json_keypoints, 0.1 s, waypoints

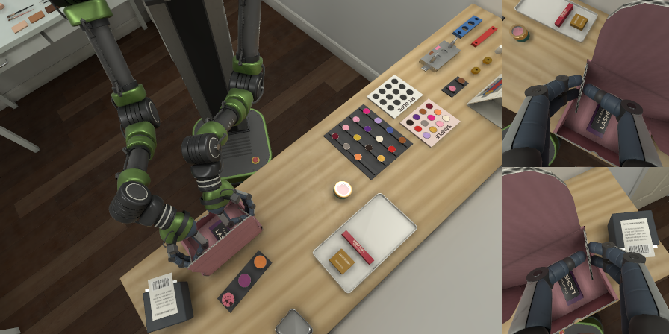R 737 -71 193, 62 8 -78, 14 -99 0, 3, tips 0 -7 140, 12 12 144, -12 13 144. L 644 86 192, 38 50 -78, 80 -61 0, 2, tips 0 5 139, 12 -12 143, -12 -15 144. Base. Camera 821 146 941, -40 -3 -92, 15 98 -10
{"right": {"points": [662.4, -81.3, 285.7, 735.7, -59.9, 192.5, 738.9, -82.5, 192.5], "thumb": [0.0, -7.5, 139.5], "index": [11.5, 11.6, 143.5], "middle": [-11.5, 13.2, 144.3]}, "left": {"points": [598.8, 25.8, 285.3, 653.0, 79.6, 192.1, 635.9, 92.7, 192.1], "thumb": [0.0, 5.5, 139.2], "index": [11.5, -11.6, 143.4], "middle": [-11.5, -14.7, 144.1]}, "base": [0.0, 0.0, 0.000]}

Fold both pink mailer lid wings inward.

{"right": {"points": [657.4, -91.2, 284.6, 727.8, -59.9, 192.0, 733.4, -79.1, 192.0], "thumb": [0.0, -1.5, 138.8], "index": [11.5, 2.4, 141.1], "middle": [-11.5, 3.1, 142.0]}, "left": {"points": [587.1, 27.6, 284.8, 648.7, 72.7, 191.7, 634.8, 87.1, 191.6], "thumb": [0.0, 1.4, 138.0], "index": [11.5, -2.1, 140.9], "middle": [-11.5, -6.9, 141.9]}, "base": [0.1, 0.2, 0.000]}
